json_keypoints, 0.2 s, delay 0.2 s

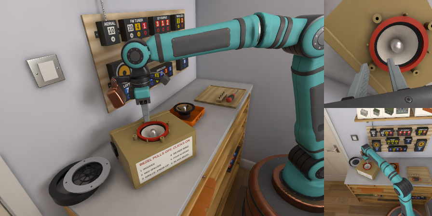R 697 365 990, 0 0 -100, -53 85 0, 34. Camera 377 824 1301, 43 -78 -46, -90 -43 -10
{"arm": {"points": [697.0, 364.8, 1110.1, 711.1, 341.8, 990.2, 682.7, 387.2, 990.1]}}

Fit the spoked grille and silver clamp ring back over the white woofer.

{"arm": {"points": [756.3, 457.3, 1123.5, 769.2, 433.4, 1003.6, 742.6, 479.9, 1003.4]}}
